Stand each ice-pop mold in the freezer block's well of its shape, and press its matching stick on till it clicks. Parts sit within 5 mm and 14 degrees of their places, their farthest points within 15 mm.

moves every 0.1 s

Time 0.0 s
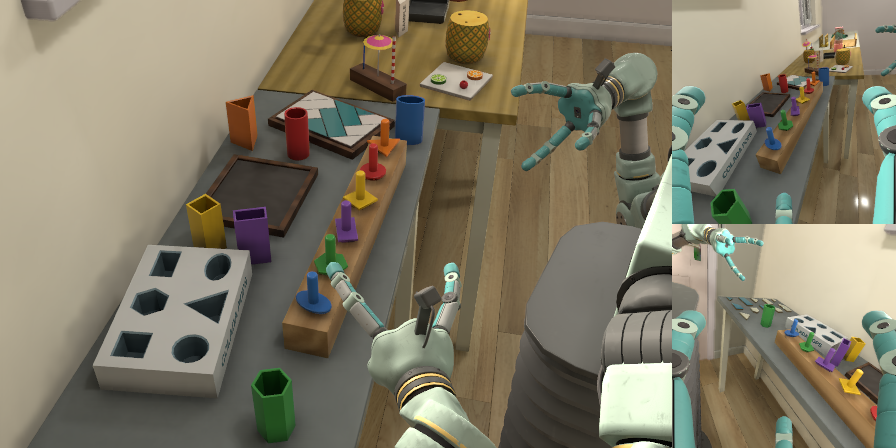C540 R585670516421510439443525578142t500418647i571541647m429541647e647728529 L515660408483514597591465521142t500582647i571459647m429459647e558686299

R501499500 L501499500
B502500504
B507499516
B515498532
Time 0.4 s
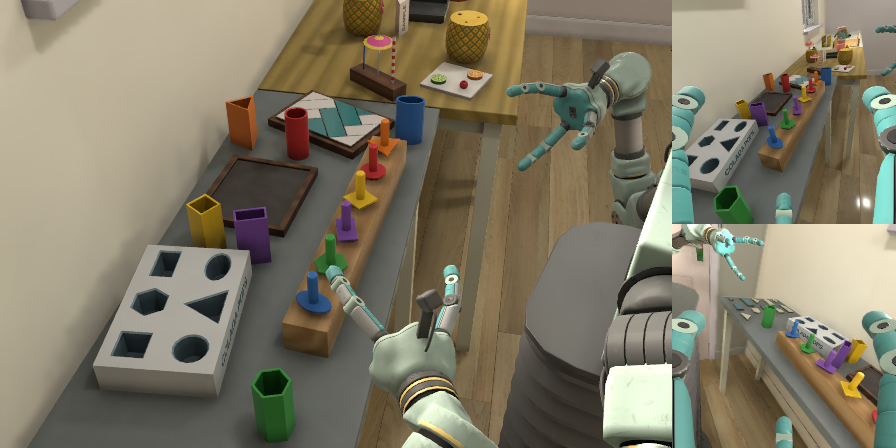C540 R582670515423510437440525576142t500418647i571541647m429541647e645728530 L515660406480514597591465524142t500582647i571459647m429459647e559686299

B523497547
B529496559
B533496568
B535497574
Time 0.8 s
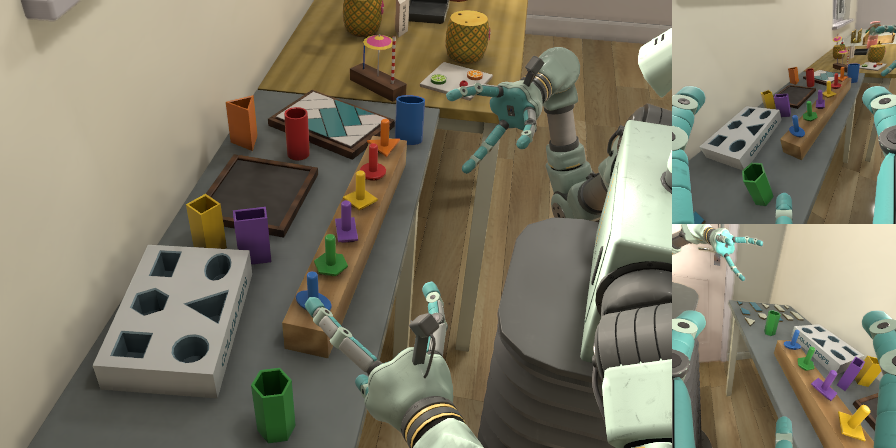C540 R555670515435510424428525565142t500418647i571541647m429541647e618728539 L508660395464515592585465539142t500582647i571459647m429459647e571686297

B536497575
B535497572
B532497566
B526497556
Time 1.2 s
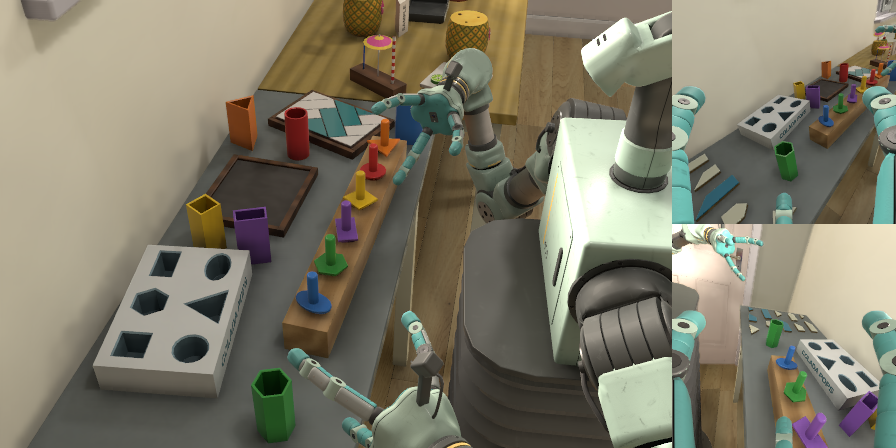C540 R526670507452510413416525549142t500418647i571541647m429541647e582728543 L504660380446515583575464555142t500582647i571459647m429459647e586686297

B520497543
B513498528
B506499513
hold
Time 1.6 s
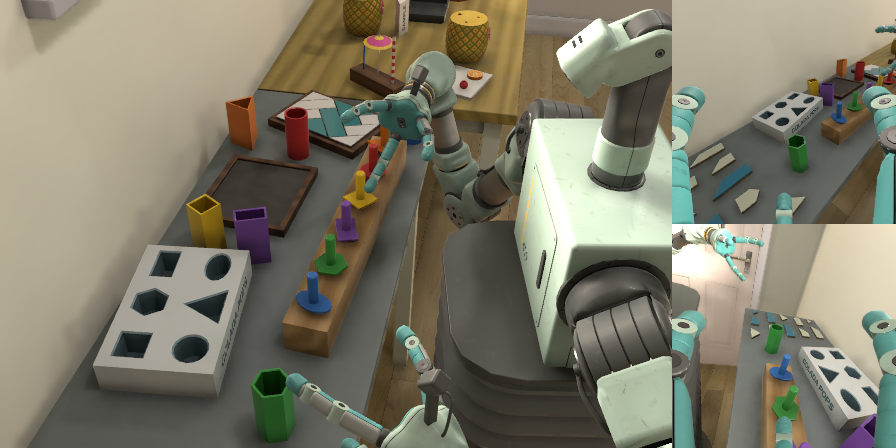C540 R517670503458510410413525543142t500418647i571541647m429541647e567728543 L504660375440514579571465561142t500582647i571459647m429459647e593687298

hold
hold
hold
hold
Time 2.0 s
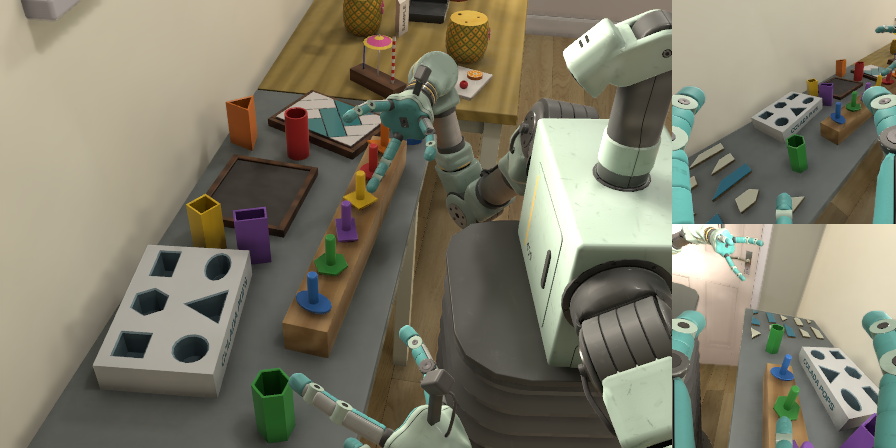C540 R518670503458510410413525543142t500418647i571541647m429541647e567728543 L505660375440514579571465560142t500582647i571459647m429459647e592686298

R498500506501501499500t500508500i493496500m507496500
R498501512502503498500t500512500i490494500m510494500
R494504524505506495500t500511500i490494500m510494500
R490507535507509493500t500509499i491495499m509495499
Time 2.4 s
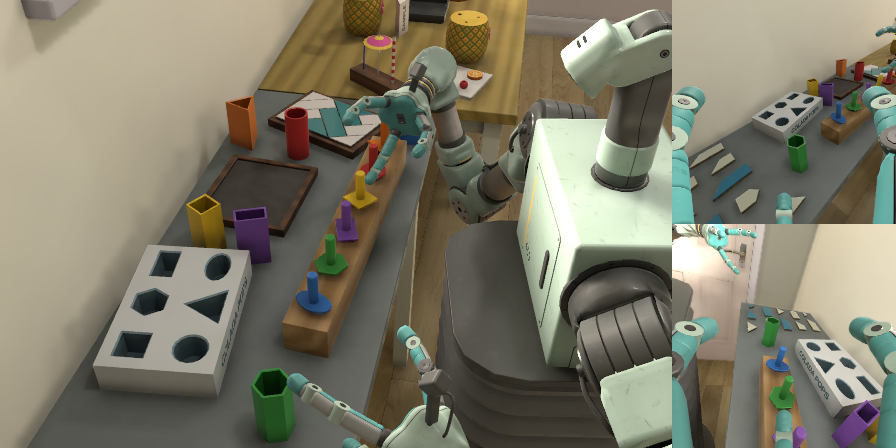C540 R516671508455515412416527548123t500430647i560535647m440535647e569727546 L504660375440514579571465560142t500582647i571459647m429459647e592686298

R485510546510512491500t500506500i491495500m509495500
R482511551511514490500t500505500i491495500m509495500e521473533
R480511554512515489500t500505500i490494500m510494500e519471532
R480511554512515489500t500507500i490494500m510494500e516470530
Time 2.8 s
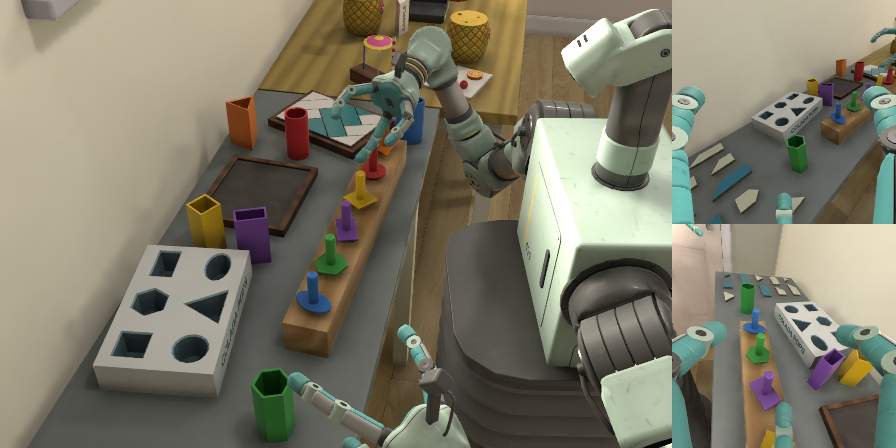C540 R509676526444532423429529564101t500437647i549528647m451528647e576718557 L504660375440514579571465560142t500582647i571459647m429459647e592686298

R480511554512515489500t500508500i490494500m510494500
R481511553512515489500t500508500i491495500m509495500
R481511553512515489500t500508500i496498500m504498500
R481511553512515489500t500508500i496498500m504498500
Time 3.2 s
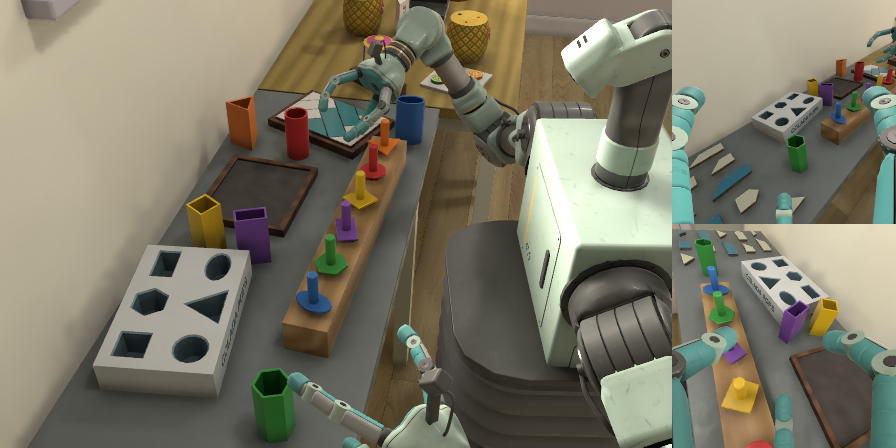C540 R501681546437550440446527579082t500447647i541523647m459523647e582706567 L504660375440514579571465560142t500582647i571459647m429459647e592686298

R480512553512515489500t500509500e504468519
R480512553512515489500t500501500i494496499m506496499e500469517
R480511553512515490500t500511498i482489495m518489495
R480511553512515490500t500504499i496498499m504498499
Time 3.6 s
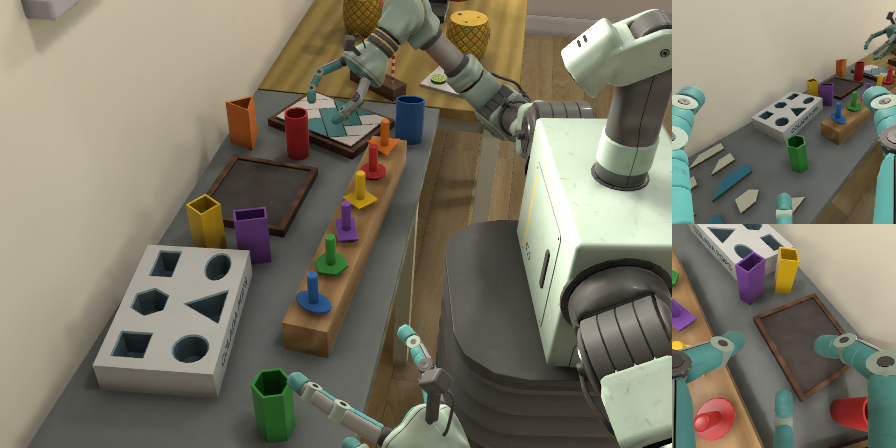C540 R494686565436565459464521591059t500456646i530517645m470517645e583694574 L504660375440514579571465560142t500582647i571459647m429459647e592686298

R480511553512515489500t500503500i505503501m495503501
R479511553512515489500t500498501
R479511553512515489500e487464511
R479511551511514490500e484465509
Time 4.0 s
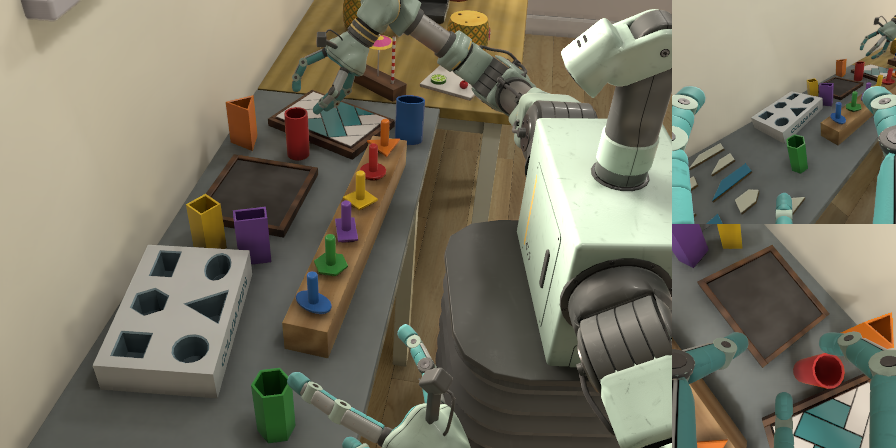C540 R486691585441578480483512598072t500456647i538522647m462522647e580681579 L504660375440514579571465560142t500582647i571459647m429459647e592686298

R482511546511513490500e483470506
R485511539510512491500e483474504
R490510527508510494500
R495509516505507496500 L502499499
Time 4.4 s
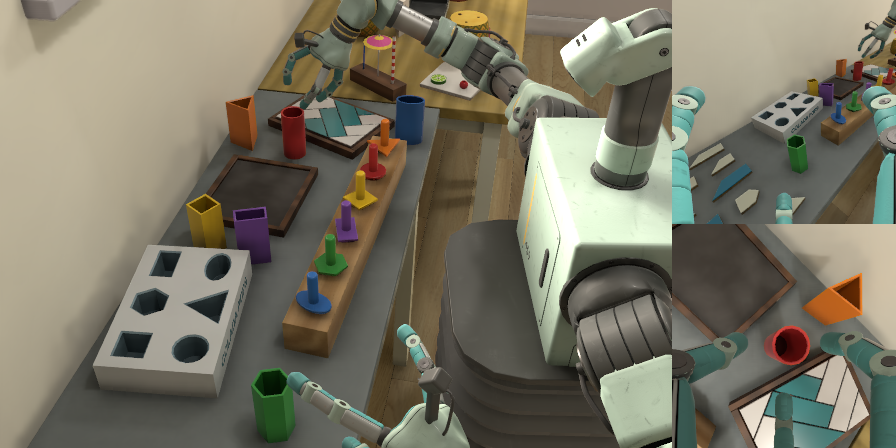C540 R481695598448585497497502600073t500456647i538522647m462522647e574672581 L504660375440514579571465560142t500582647i571459647m429459647e593686298

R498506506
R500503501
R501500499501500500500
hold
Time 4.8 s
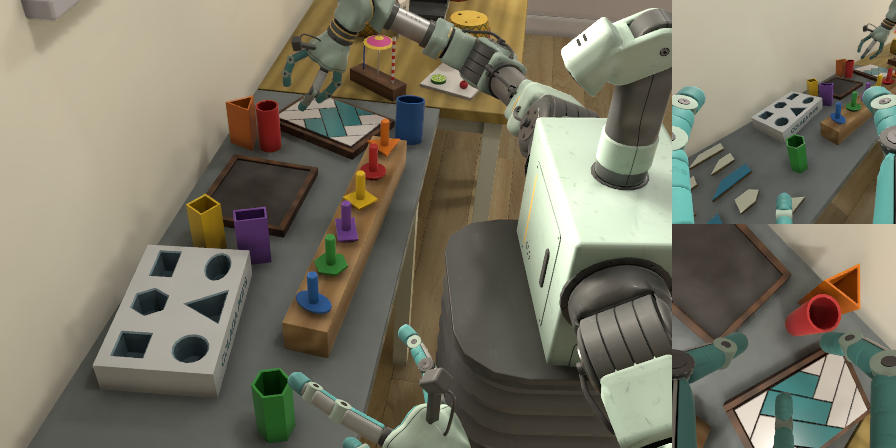C540 R480697600449586499499500600073t500456647i538522647m462522647e573672581 L505660375440514579571465560142t500582647i571459647m429459647e593686298

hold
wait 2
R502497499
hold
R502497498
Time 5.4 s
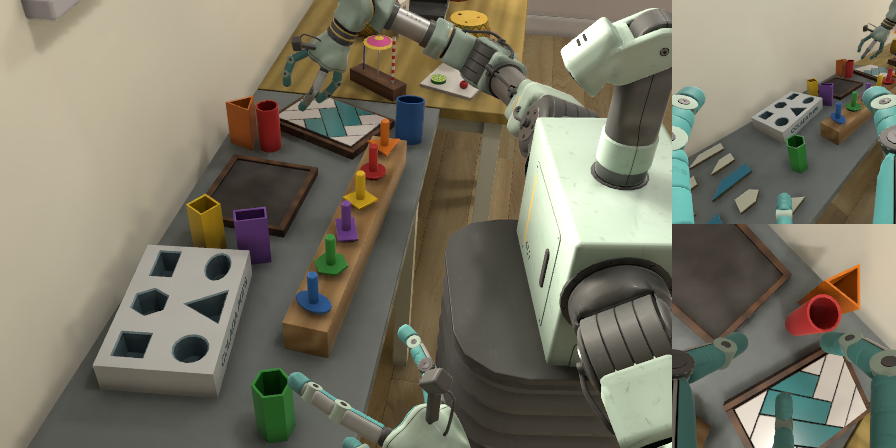C540 R481697600449586500499500600073t500456647i538522647m462522647e574671581 L504660375440514579571465560142t500582647i571459647m429459647e593686298

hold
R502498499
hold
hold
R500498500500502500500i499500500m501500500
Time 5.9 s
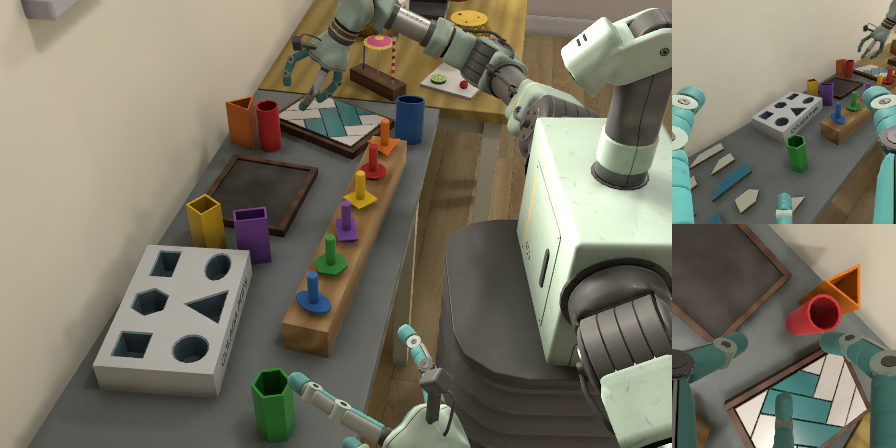C540 R481697599449586500499500600073t500456647i538522647m462522647e574671581 L504660375440514579571465560142t500582647i571459647m429459647e593686298

R497497501499504500500
R492497502498508500500
R488497504497512500500
R484497505496516499500
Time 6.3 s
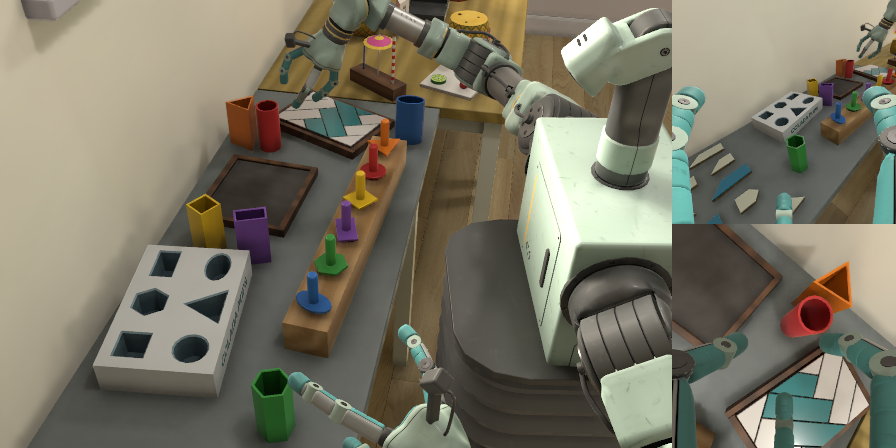C540 R478696601449586503510503599072t500456647i538522647m462522647e571672580 L504660375440514579571465560142t500582647i571459647m429459647e593686298

R481497506496518499500
R479496506496519499500
R479496507496520499500e470498493
R481496506496520499500e472494494
